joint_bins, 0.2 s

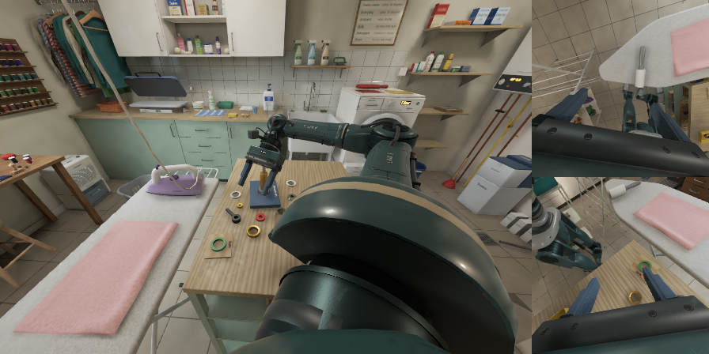R joints 70 97 -72 94 -43 88 -93, 342 -426 243, 2 70 -71, 100 -2 1, 76. L joints -24 136 37 88 132 -94 25, 438 322 426, 0 0 -100, 0 -100 0, 110. Torso joints 477. Base. Head -58 33. Camera 79 -76 565, 44 -71 -55, -85 -53 0

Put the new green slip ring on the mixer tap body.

128 128 128 127 128 129 128 177 128 129 128 128 128 128 128 255 128 143 127 136 128 128
